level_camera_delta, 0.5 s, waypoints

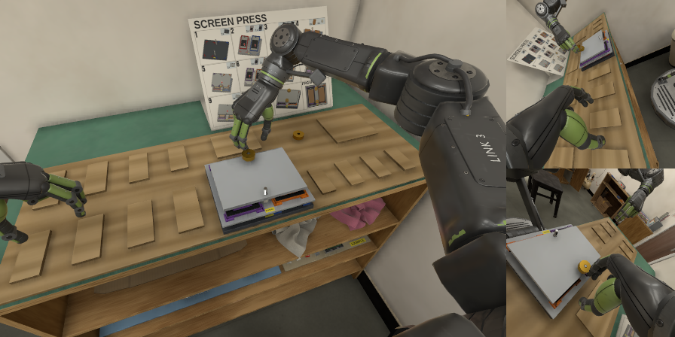R 4 388 468, 0 100 0, -78 0 -62, 45, tips 15 17 124, 21 78 125, 6 77 125, -10 41 66, -21 39 59. L -337 360 223, 0 100 0, -77 0 -64, 70, tips 15 -5 125, 24 -89 125, 6 -90 125, -10 -40 66, -22 -39 59. Base. Head -19 46. Camera 465, 0 72 69, 100 0 0

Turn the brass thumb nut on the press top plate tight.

R533500459500499499498t500500500i502497500m500500499r500500500l500500500 L502499499500500500500t500500500i500500500m500500500r500500500l500500500 B500500499
